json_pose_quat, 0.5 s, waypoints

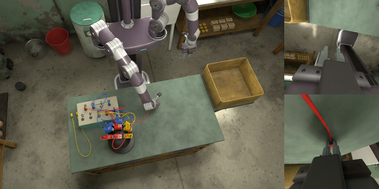R 432 108 18, -36 35 -87, -70 -71 0, 11. L 212 370 250, 0 -1 -100, -1 -100 1, 26. Base. Camera 969 -120 1446, -40 9 -91, 21 98 1
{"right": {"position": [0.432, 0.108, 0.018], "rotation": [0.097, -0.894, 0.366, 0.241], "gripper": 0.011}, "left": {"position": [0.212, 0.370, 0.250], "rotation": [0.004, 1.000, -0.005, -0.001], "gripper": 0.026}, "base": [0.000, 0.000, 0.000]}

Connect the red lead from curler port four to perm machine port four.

{"right": {"position": [0.434, 0.089, 0.158], "rotation": [0.086, -0.963, 0.253, 0.032], "gripper": 0.000}, "left": {"position": [0.212, 0.371, 0.250]}}
